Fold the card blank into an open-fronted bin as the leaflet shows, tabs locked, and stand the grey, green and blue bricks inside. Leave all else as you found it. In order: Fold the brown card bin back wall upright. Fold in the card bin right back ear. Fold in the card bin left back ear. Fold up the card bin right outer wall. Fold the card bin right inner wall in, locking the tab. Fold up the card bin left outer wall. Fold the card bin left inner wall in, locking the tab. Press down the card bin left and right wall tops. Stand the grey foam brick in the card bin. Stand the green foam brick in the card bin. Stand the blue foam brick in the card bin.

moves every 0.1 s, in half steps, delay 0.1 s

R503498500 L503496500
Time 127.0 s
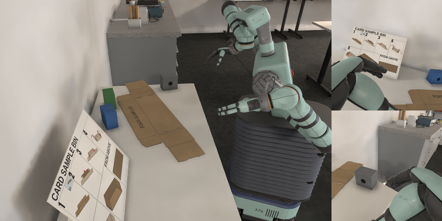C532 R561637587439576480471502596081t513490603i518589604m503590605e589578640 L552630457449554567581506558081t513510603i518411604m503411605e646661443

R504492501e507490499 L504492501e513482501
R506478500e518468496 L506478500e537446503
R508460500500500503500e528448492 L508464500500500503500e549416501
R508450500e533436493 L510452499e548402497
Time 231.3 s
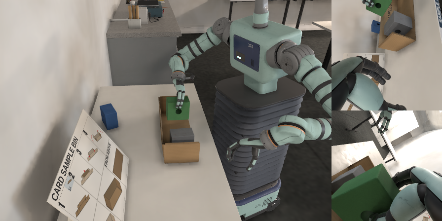C532 R507657505478592469511470405049t513511605i517575606m504572605e515643610 L553656411466590474574508433050t513492604i518430605m503429605e651628430

R503580503
R503562503
R503542503t500502500i500501500
R500528503
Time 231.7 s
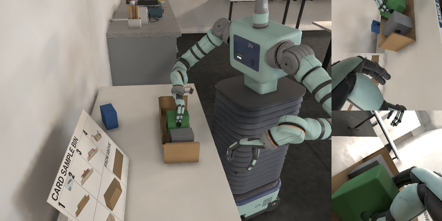C532 R507674505478592469511470405049t513511605i517574606m504572605e522650612 L553656411466590474574508433050t513492604i518430605m503429605e651628430

R500520503
Ri500499500
Rt501504500i500498500
Ri500497500m500497500
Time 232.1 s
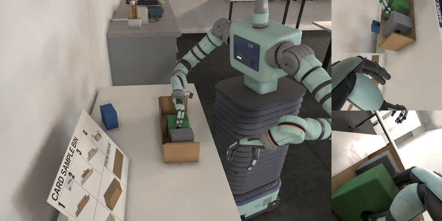C532 R507679505478592469511470405050t513511605i517575606m504572605e524652612 L553656411466590474574508433050t513492604i518430605m503429605e651628430

Ri500498500
Rt500503500i500499500m500498500
Ri500501500
R501498501t500501500i500501500m500499500
R501500501t500501500i500499500m500499500
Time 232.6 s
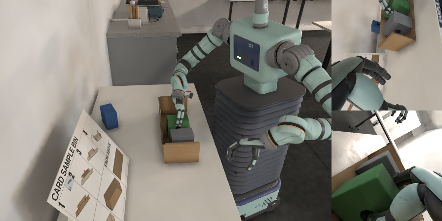C532 R507679505478592469511470405049t514511605i517574605m504571606e524652612 L553656411466590474574508433050t513492604i518430605m503429605e651628430

Rt500499500i500501500m500501500
R500496503t500498500m500502500
R500494503t500497500i500503500m500503500
Rt500497500i500503500m500503500
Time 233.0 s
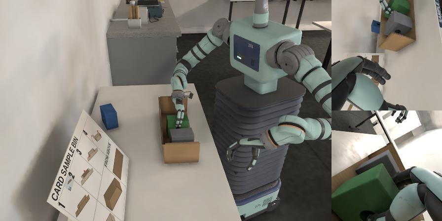C532 R507679505478592469511470405052t513509605i517575605m504573606e524652612 L553656411466590474574508433050t513492604i518430605m503429605e651628430

R503494503t500488500i500508500m500508500
R503494503t500483499i500509500m500512500
R500494503t500484498i500509499m500514499
R500492503i500506498m500509499
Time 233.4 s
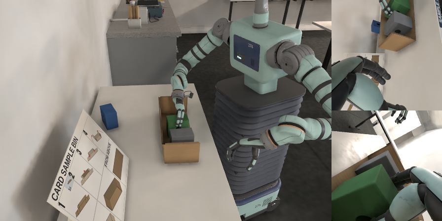C532 R507679505478592468511470405076t513496605i518585605m504583606e524652612 L553656411466590474574508433050t513492604i518430605m503429605e651628430

R501480501t499496499i500503499
R501462501
R500442508499504499500e490490501
R501424521497512497500
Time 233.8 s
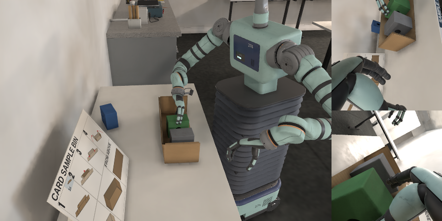C532 R507673505478592469510470405081t513489603i518588604m504589605e522650612 L553656411466590474574508433050t513492604i518430605m503429605e651628430

R501426535497520497500
R499448552497528494500
R499470564496532493500
R499482564496534493500
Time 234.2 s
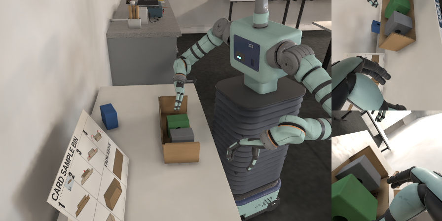C532 R507660514476592470493468406081t513489603i518589604m504589605e522649617 L553656411466590474574508433050t513492604i518430605m503429605e651628430

R490488561497536494500
R477492557497536494500
R462494549496536493500
R445498541496536493500
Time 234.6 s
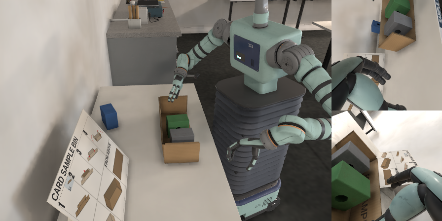C532 R503658526474593474467466412081t513489603i518589604m504589605e529653625 L554656411466590474574508433050t513492604i518430605m503429605e651628430

R426502531497534494500
R412504523497532494500
R404506514497530497500
R400508507497526497500
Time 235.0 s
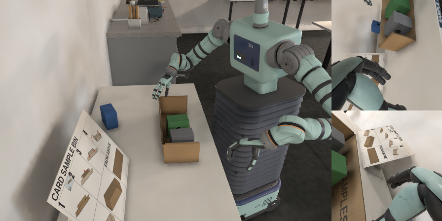C532 R486659532473594478445466424081t513489603i518589604m504589605e530653626 L553656411466590474574508433050t513492604i518430605m503429605e651628430

R398508503497524497500
R398510500497522497500
R397510499497522497500
R398508497497522497500
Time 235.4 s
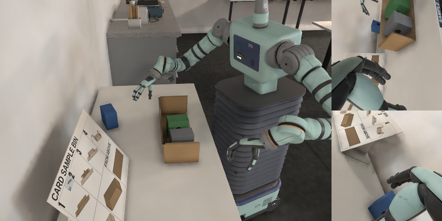C532 R463661533472594482431467436081t513489603i518589604m504589605e525651620 L553656411466590474574508433050t513492604i518430605m503429605e651628430

R400508496499522499500
R398508494499520499500
R397508496497520497500
R398508497497520497500
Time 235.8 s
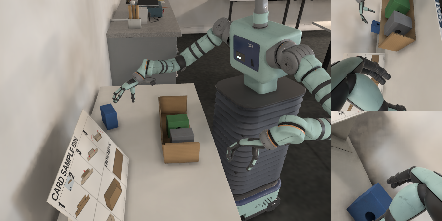C532 R440664531473595485421469448081t513489603i518589604m504589605e517646609 L553656411466590474574508433050t513492604i518430605m503429605e651628430

R412508497497518500500
R435506497499514501500
R460502500499510501500
R483498503
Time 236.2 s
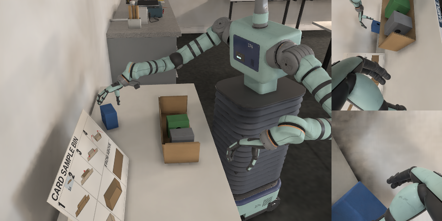C532 R423666530473595486414469458081t513489603i518589604m504589605e511637596 L553656411466590474574508433050t513492604i518430605m503429605e651628430

hold
hold
hold
hold
R501510501
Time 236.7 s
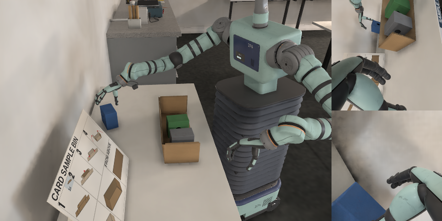C532 R422666530472595486414469459081t513489603i518589604m504589605e510635595 L553656411466590474574508433050t513492604i518430605m503429605e651628430

R503522503
R503526503
R501528501500500500500
R501530501
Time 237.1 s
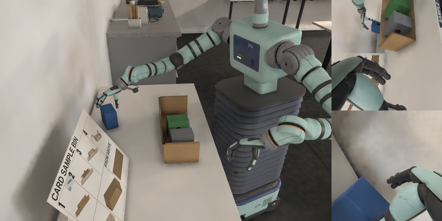C532 R422671530472595486414469459081t513489603i518589604m504589605e511636594 L553656411466590474574508433050t513492604i518430605m503429605e651628430

R501530504
R503528503
R503524503
R503512503
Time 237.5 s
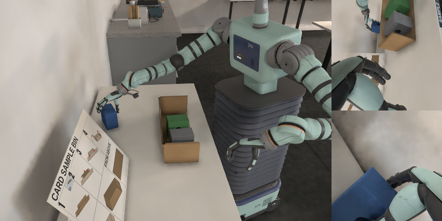C532 R422678530472595487414469459081t513489603i518589604m504589605e512637592 L553656411466590474574508433050t513492604i518430605m503429605e651628430

hold
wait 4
R501496504
hold
hold
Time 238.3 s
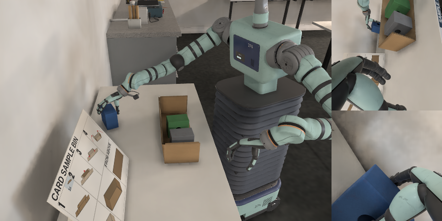C532 R422680531472595487414469459081t513489603i518589604m504589605e512638592 L553656411466590474574508433050t513492604i518430605m503429605e651628430

hold
Rt500505501i500495501m500494500
Rt500511501i500489501m500488500
Rt500512501i500488501m500487500
Rt500513500i500488500m500488500
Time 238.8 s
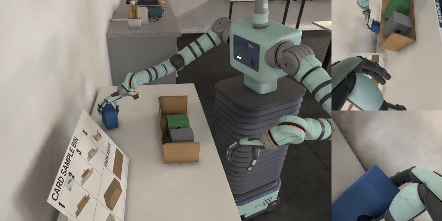C532 R422680531472595487414469459072t513497605i517581605m504581605e512638592 L553656411466590474574508433050t513492604i518430605m503429605e651628430

Rt500503500i500498500m500499500
Rt500507500i500496500m500499500
Rt501513501i500493501m500498500
Rt501516500i500490501m500496500
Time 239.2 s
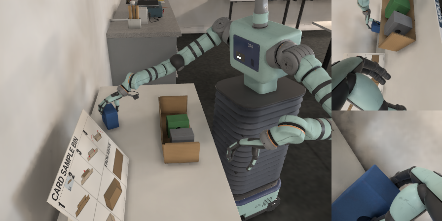C532 R422680531472595487414469459060t513503604i518576605m504576605e512638592 L553656411466590474574508433050t513492604i518430605m503429605e651628430

R503484503t501516499i500488500m500493500
R503462503t501516499i500488500
R513438501500496500500
R531418503500488500500
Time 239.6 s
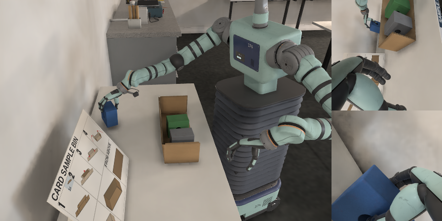C532 R422674531472595487414469459052t513507605i518572605m504572605e512638593 L553656411466590474574508433050t513492604i518430605m503429605e651628430

R554416506500478500500
R576426506500470500500e504506564
R589436507500466500500t501511499i499494499
R593440506500462497500t501506500i499497500m500499500
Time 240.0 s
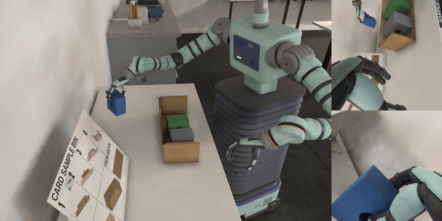C532 R435658531474595482423468445048t513510605i518570606m504571605e512639604 L553656411466590474574508433050t513492604i518430605m503429605e651628430

R593444506500460497500t500502500i499499500m500501500
R595450504500460497500t500499500i500501500
R595460504500462497500t500498500i500501500m500501500
R596468506499462499500t500502500i500498500m500497500
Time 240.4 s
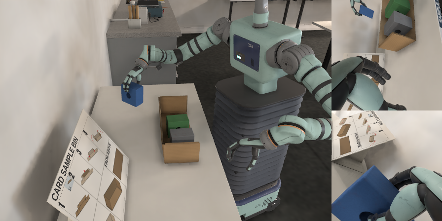C532 R456647531480595476442469425050t513509605i517571605m504572605e514639617 L553656411466590474574508433050t513492604i518430605m503429605e651628430

R596478506499460499500i500497500
R596488506500460497500t500507500i500495500m500496500
R596498506500460497500t500505500i500497500m500498500
R595508504500460497500t500504500i500498500e516510524
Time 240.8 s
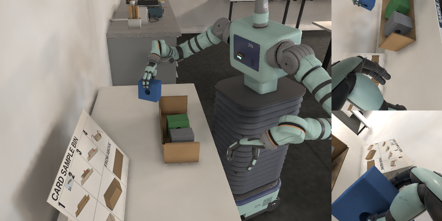C532 R477643532487595471466469411048t513509605i517570605m504570605e516638626 L553656411466590474574508433050t513492604i518430605m503429605e651628430

R595514504500460497500t500502500i500499500m500499500e518516518
R596516506500460497500e518514518
R586514504500464497500t500501500e516510513
R571512503500470497500i501500500
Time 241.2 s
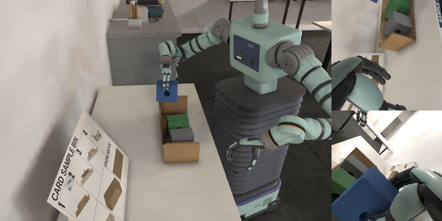C532 R498646533497595469492469405049t513509605i517570605m504570606e520640632 L553656411466590474574508433050t513492604i518430605m503429605e651628430

R545508503500480497500
R520502503
Rt500503500i500499500
Rt500504500i499498500
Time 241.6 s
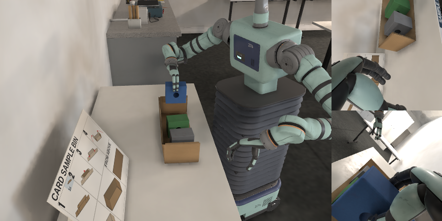C532 R506648533501595469503469405050t513508605i518571605m504570606e522641633 L553656411466590474574508433050t513492604i518430605m503429605e651628430

hold
R501506501
R503524503
R503548506
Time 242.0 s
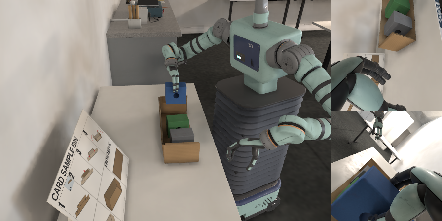C532 R506650533501595469503469405049t513508605i517570605m504570606e522642633 L553656411466590474574508433050t513492604i518430605m503429605e651628430

R503570506
R501582507t500503500e545546500
R503584506
R503572506
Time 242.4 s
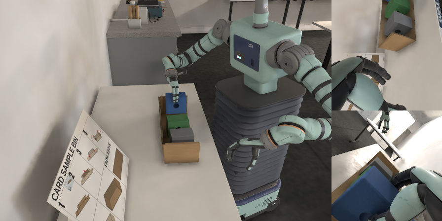C532 R506666534502595469503469405049t513508605i517570605m504570606e530649634 L553656411466590474574508433050t513492604i518430605m503429605e651628430

R503552506
R503534503
R501524501
R500514503
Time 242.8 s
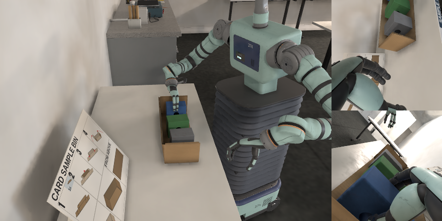C532 R507677534502595469503469405049t513508605i517570605m504570606e536655633 L553656411466590474574508433050t513492604i518430605m503429605e651628430

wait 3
R501498501t500502500i500499500
Rt499500500i500499500m500499500
Rt500499500i500501500m500501500
Rt500498500i500502500m500502500
R501496501t500498500i500503500m500503500
R501494501t500497500i500504500m500504500
